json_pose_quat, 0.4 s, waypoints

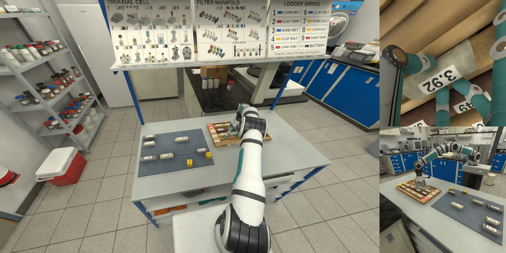R 697 -345 897, 2 0 -100, 100 0 2, 30, tips 0 -28 145, 95 -31 143, 12 17 144, -12 16 145, -89 -29 145. Base. Camera 26 169 1664, 72 -14 -68, -18 -98 0
{"arm": {"position": [0.697, -0.345, 0.897], "rotation": [0.008, 0.709, 0.705, 0.006], "gripper": 0.030, "thumb": [0.000, -0.028, 0.145], "index": [0.095, -0.031, 0.143], "middle": [0.012, 0.017, 0.144], "ring": [-0.012, 0.016, 0.145], "little": [-0.089, -0.029, 0.145]}, "base": [0.000, 0.000, 0.000]}

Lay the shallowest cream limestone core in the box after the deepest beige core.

{"arm": {"rotation": [0.007, 0.709, 0.705, 0.006], "gripper": 0.031, "thumb": [0.000, -0.029, 0.145], "index": [0.096, -0.031, 0.142], "middle": [0.013, 0.017, 0.144], "ring": [-0.013, 0.017, 0.145], "little": [-0.090, -0.030, 0.145]}}
